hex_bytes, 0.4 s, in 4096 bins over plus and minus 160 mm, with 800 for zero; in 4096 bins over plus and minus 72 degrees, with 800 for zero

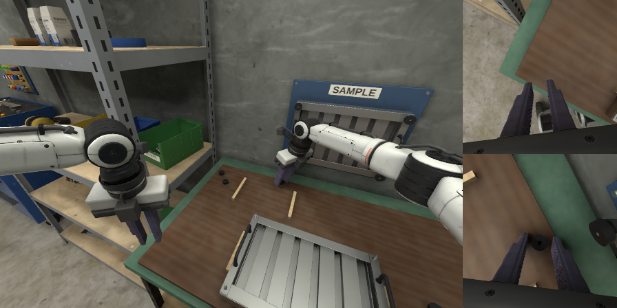R 203 478 580, -12 97 22, 87 0 49, 38. L -189 388 270, -2 100 8, 98 0 20, 22. Base. Camera 506, 0 52 86, 100 0 0

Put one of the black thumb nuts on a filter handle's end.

800800800800800800FF7800800800800800800D37800800800
